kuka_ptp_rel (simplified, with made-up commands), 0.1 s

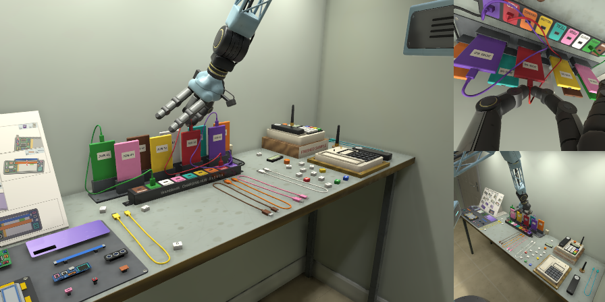R joints -36 60 10 91 28 -1 -130, 671 608 1013, 31 43 -85, -77 63 4, 0, tips 0 -12 174, 30 127 155, 0 11 177, -30 128 153. Torso joints 769. Base. Camera -398 589 1231, 95 -9 -29, -9 -100 0

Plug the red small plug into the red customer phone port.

PTP_REL {A1 0.09, A2 0.05, A3 0.16, A4 0.17, A5 -0.38, A6 -0.53, A7 -0.26}
GRIP(0.2)
